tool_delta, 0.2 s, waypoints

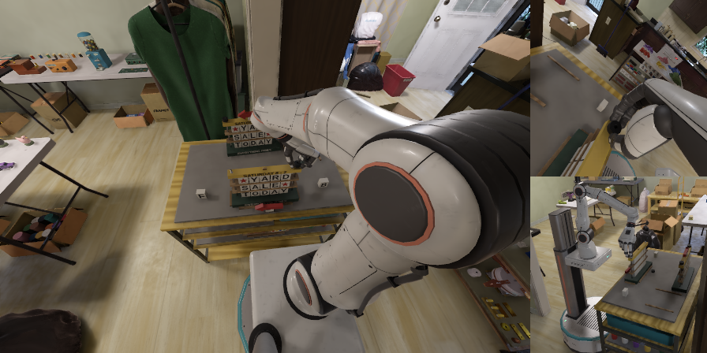R 134 546 480, 0 100 0, 98 1 20, 19, tips 19 46 176, 34 88 178, 9 85 177, -14 61 79, -31 59 72. Base. Head -6 53. Camera 798, 0 80 60, 100 0 0

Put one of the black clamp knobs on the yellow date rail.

R501499502499499534485t505513497i498488496m500496499r500500500l501500500 B500500500
